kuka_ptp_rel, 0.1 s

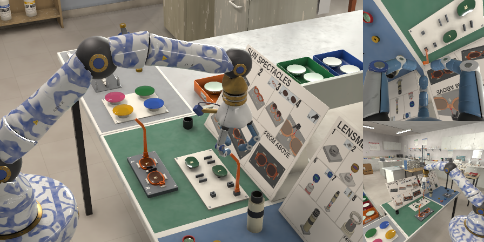R joints -2 43 -15 62 11 76 -44, 634 -56 165, 0 0 -100, 84 54 0, 31, tips 0 -23 132, 20 12 133, -20 12 132. Torso joints 542. Base. Camera 96 -1145 1033, 29 79 -54, 94 -35 -1

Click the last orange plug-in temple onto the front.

PTP_REL {A1 0.11, A2 1.13, A3 0.13, A4 -0.54, A5 0.16, A6 -0.53, A7 0.28}
GRIP(22.1)
SET_thumb({thumb_x 0.0, thumb_y 2.5, thumb_z 0.0})
SET_index({index_x -1.9, index_y -0.9, index_z 0.0})
SET_middle({middle_x 2.1, middle_y -1.0, middle_z 0.0})
